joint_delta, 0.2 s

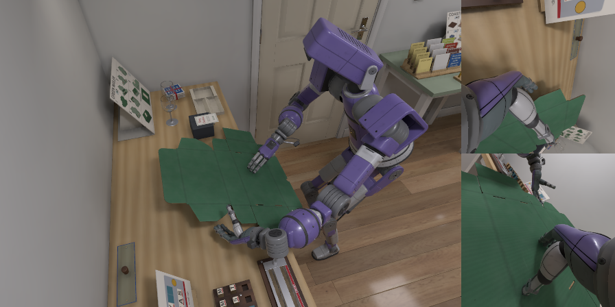R joints 33 37 -42 132 -2 -54 19, 436 -65 809, 45 -1 -89, 70 62 35, 96, tips 16 -10 123, 21 106 124, 4 106 126, -13 107 122. L joints 71 17 17 59 62 -83 83, 683 239 931, 39 -91 14, -41 -4 91, 96, tips 15 12 123, 21 -106 124, 5 -106 125, -13 -107 122. Torso joints 395. Base. Camera 781 787 1820, -17 -68 -71, -97 26 -2

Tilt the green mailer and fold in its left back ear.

R499499500496499505501500t501502500i500499500m501500500r500500500 L498490492521493496521500t500500500 B500500500
